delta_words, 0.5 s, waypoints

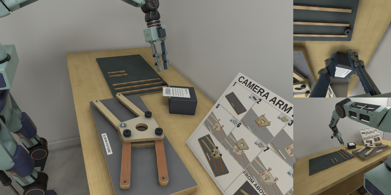R 96 412 942, 27 91 -33, 77 1 64, 32. Base. Camera 541, 3 53 85, 100 -5 0

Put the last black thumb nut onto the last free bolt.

R right 16 down 61 away 31 tipnear 3 ccw 11 tipright 3 B500500500
